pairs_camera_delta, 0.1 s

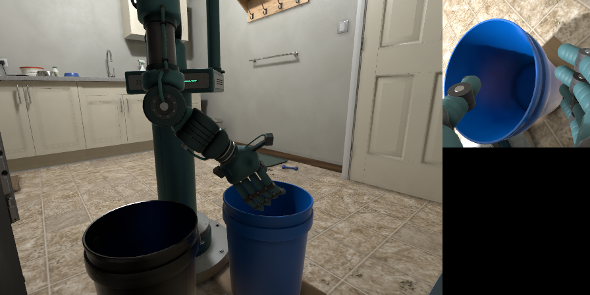R 118 91 651, 69 51 52, 4 68 -73, 81, tips 0 -48 144, 35 48 147, 12 48 147, -12 56 147, -35 61 147. Camera 724, -2 -98 -22

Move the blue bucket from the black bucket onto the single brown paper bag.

position x=-8 y=-21 z=-9 rotation rx=+0.3 ry=-0.2 rz=-0.1 grip=+24 thumb thumb_x=+0 thumb_y=-15 thumb_z=+0 index index_x=+0 index_y=+12 index_z=+0 middle middle_x=+0 middle_y=+12 middle_z=+0 ring ring_x=+0 ring_y=+12 ring_z=+0 little little_x=+0 little_y=+12 little_z=+0
